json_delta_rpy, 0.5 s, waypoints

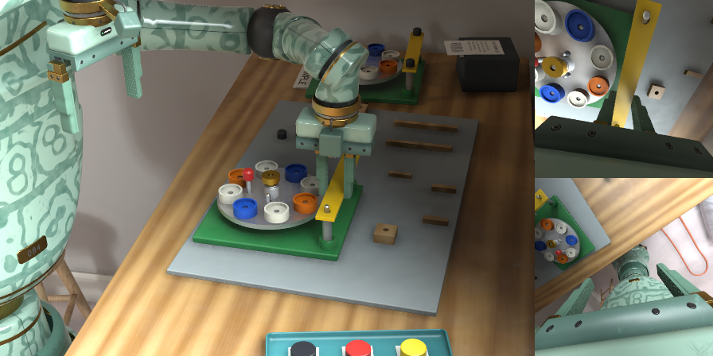R 348 12 294, 0 0 -100, 0 -100 0, 110. L 544 278 91, 0 0 -100, 95 32 0, 27. Base. Camera 1135 -722 794, -50 70 -51, 82 57 -4

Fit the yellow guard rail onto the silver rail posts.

{"right": {"position": {"x": 0.2, "y": 0.0, "z": 0.1}}, "left": {"position": {"x": 0.9, "y": 0.1, "z": -0.5}, "grip": 0.38}, "base": {"forward": -0.1, "left": -0.1, "turn_left": 0.0}}
